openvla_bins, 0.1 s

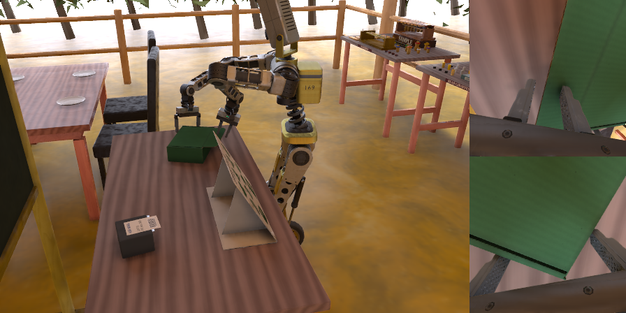R -251 -145 2160, -3 95 31, -86 13 -49, 110. L -61 -117 2052, -32 82 48, -93 -36 -1, 35. Base. Camera 906, -2 -89 -45

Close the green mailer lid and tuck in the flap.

130 128 128 128 128 128 255 125 134 131 130 123 139 80 128 128 128
